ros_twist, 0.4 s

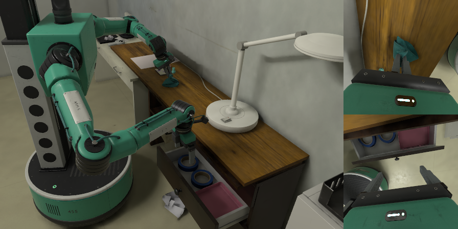R 539 -358 304, 8 4 -100, 40 -92 0, 106. L 523 269 364, 34 14 -93, -85 -38 -37, 6. Camera 401 -1255 1080, 8 83 -55, 100 -8 2

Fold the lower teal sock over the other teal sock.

right_twist: {linear: {x: 0.000, y: 0.000, z: 0.000}, angular: {x: 0.00, y: 0.00, z: 0.00}}
right_gripper: {position: 0.106}
left_twist: {linear: {x: -0.018, y: -0.008, z: -0.079}, angular: {x: 0.01, y: -0.03, z: 0.00}}
left_gripper: {position: 0.005}
